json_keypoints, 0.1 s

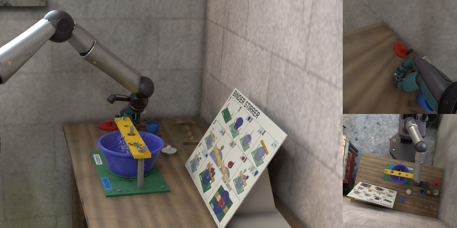R 622 199 15, 0 0 -100, 2 100 0, 13, tips 15 32 125, 23 61 126, 6 61 126, -10 41 66, -22 39 59. Base. Camera -10 -1604 746, 39 87 -32, 92 -39 4
{"arm": {"points": [621.6, 199.5, 135.4, 621.5, 182.7, 15.4, 622.0, 216.2, 15.4], "thumb": [15.3, 32.4, 124.6], "index": [23.5, 60.6, 125.5], "middle": [6.3, 61.0, 125.7], "ring": [-10.0, 40.6, 65.9], "little": [-21.5, 39.4, 59.4]}, "base": [0.0, 0.0, 0.000]}

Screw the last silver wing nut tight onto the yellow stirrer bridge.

{"arm": {"points": [621.7, 199.4, 135.4, 621.6, 189.4, 15.4, 621.9, 209.4, 15.4], "thumb": [15.3, 35.3, 124.1], "index": [23.4, 56.8, 125.4], "middle": [6.3, 57.5, 125.2], "ring": [-10.0, 40.6, 66.0], "little": [-21.3, 39.4, 59.5]}, "base": [0.0, 0.1, 0.000]}
